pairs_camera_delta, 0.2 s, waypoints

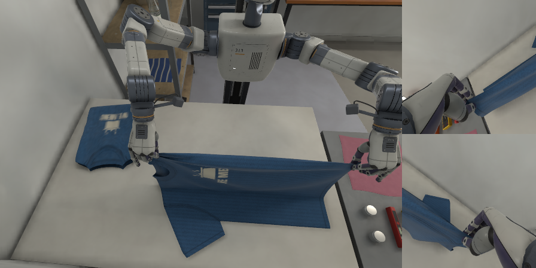R -150 70 650, 3 54 84, -8 84 -54, 0, tips 16 32 123, 21 47 125, 3 47 125, -12 47 122, -28 85 110. L 475 102 610, 2 54 84, 7 -84 53, 0, tips 16 -32 123, 21 -47 124, 4 -44 124, -12 -47 122, -28 -86 110. Base. Camera 1641, -2 -54 -84

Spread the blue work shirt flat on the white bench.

R: position x=+0 y=+0 z=-3 rotation rx=-0.1 ry=-0.1 rz=+0.0 thumb thumb_x=+4 thumb_y=+37 thumb_z=-19 index index_x=-3 index_y=-22 index_z=-11 middle middle_x=+3 middle_y=-10 middle_z=-6 little little_x=+0 little_y=+0 little_z=+0 | L: position x=-1 y=+0 z=-3 rotation rx=-0.2 ry=+0.1 rz=+0.0 thumb thumb_x=+4 thumb_y=-36 thumb_z=-17 index index_x=-3 index_y=+21 index_z=-11 middle middle_x=+2 middle_y=+8 middle_z=-5 ring ring_x=+0 ring_y=+0 ring_z=+0 little little_x=+0 little_y=-1 little_z=+0 | base forward=+0 left=+0 turn_left=+0.0
